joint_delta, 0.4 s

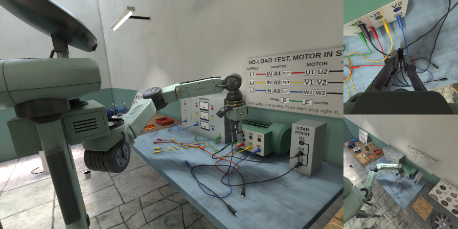R joints -41 110 81 93 -107 -92 -35, 756 -88 135, 10 -4 -99, -34 -94 0, 11. Torso joints 594. Base. Camera 142 -587 437, 49 84 -23, 85 -51 -8

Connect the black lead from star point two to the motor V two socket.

R583494519409533476331489
